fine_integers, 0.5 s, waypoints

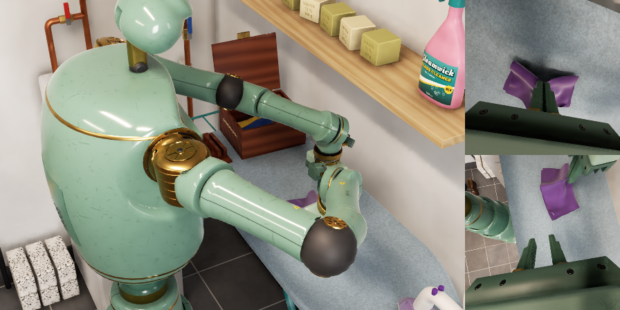R 368 -219 1008, 9 43 -90, 99 5 12, 26. L 483 -50 937, -1 0 -100, 11 -99 0, 3. Base. Camera -268 -1173 2016, 33 75 -58, 91 -41 -1
36806,-21882,100837,-19439,-20887,-5604,2605,48259,-4954,93673,31353,1654,-140,261,0,0,0

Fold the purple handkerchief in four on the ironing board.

36809,-21887,100830,-19440,-20887,-5604,2605,48246,-4998,92722,31353,1658,-168,567,0,0,0
